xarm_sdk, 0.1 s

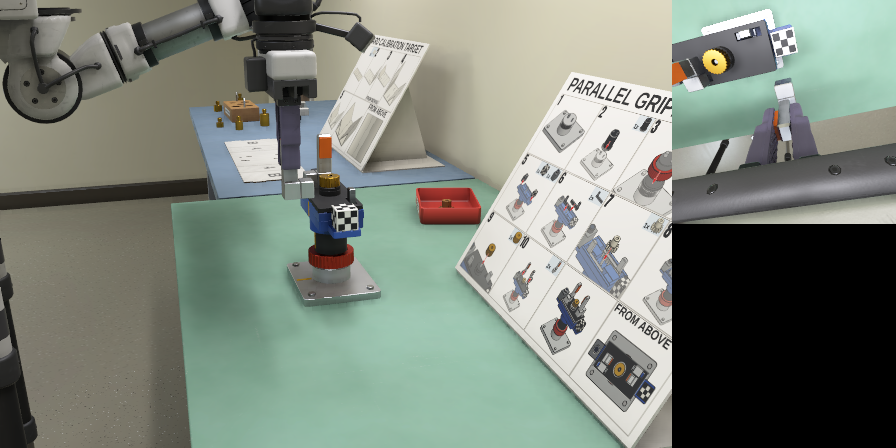R 469 -408 190, 0 0 -100, -20 -98 0, 14. Base. Camera 178 -1156 367, 40 86 -31, 90 -43 -2
arm.set_servo_cartesian([468.5, -408.2, 189.8, 179.8, 0.2, -11.6])
arm.set_gripper_position(111)
base.move(0.0, 0.0, 0.0)

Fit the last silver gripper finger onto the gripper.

arm.set_servo_cartesian([504.4, -400.6, 221.9, 180.0, 0.1, -11.6])
arm.set_gripper_position(0)
base.move(0.1, 0.0, 0.0)
